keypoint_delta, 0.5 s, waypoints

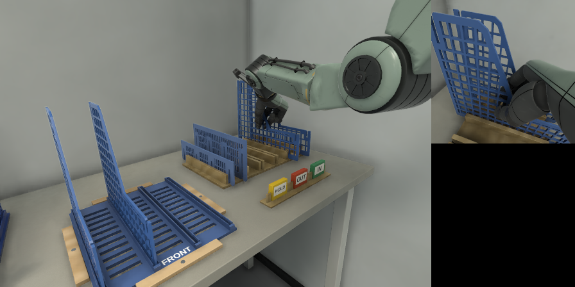R 156 215 858, -23 88 41, 81 -6 59, 1, tips 19 46 148, 31 65 150, 8 66 149, -13 49 79. Camera 325, -1 31 95, 100 5 0

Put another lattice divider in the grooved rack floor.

R500462500503500503496500498t501509497i499494498m500497498r500501493
